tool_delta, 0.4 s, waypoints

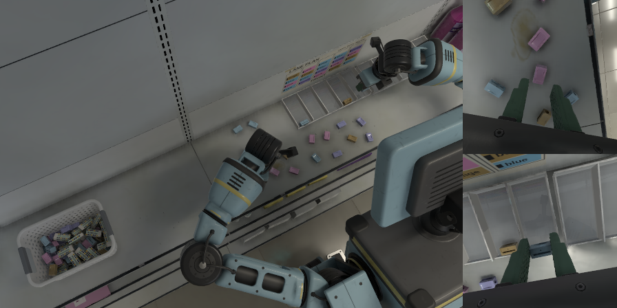R 438 1079 620, -7 99 15, 89 0 46, 28. L 87 1084 333, 0 100 1, -7 1 -100, 31. Base. Camera 2136, 1 94 34, 100 -1 0

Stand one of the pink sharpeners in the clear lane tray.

R499499503500500500495 L504499510500500500500 B500500500
